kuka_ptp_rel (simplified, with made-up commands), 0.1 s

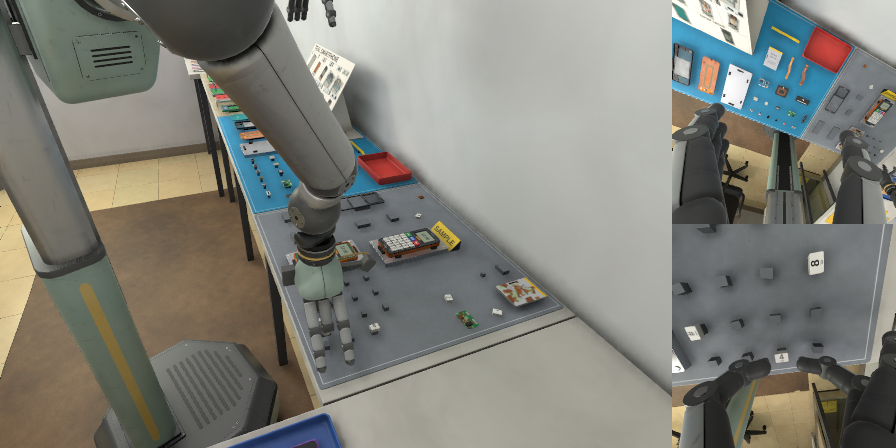R joints 70 104 -125 123 -38 -22 -149, 179 -481 26, 1 0 -100, -41 -91 0, 26, tips 0 -23 129, 23 102 129, 0 21 130, -23 102 129. L joints 130 4 -125 74 -72 47 -115, 595 52 429, 0 0 -100, 0 -100 0, 126, tips 0 76 145, 23 -74 147, 0 -74 147, -23 -74 147. Torso joints 881. Base. Camera -113 -866 557, 54 63 -56, 76 -65 0

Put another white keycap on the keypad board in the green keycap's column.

R: PTP_REL {A1 -1.91, A2 -1.00, A3 0.67, A4 -0.48, A5 1.41, A6 -0.01, A7 0.44}
R: GRIP(16.1)
R: SET_middle({middle_x 0.0, middle_y -1.0, middle_z 0.0})
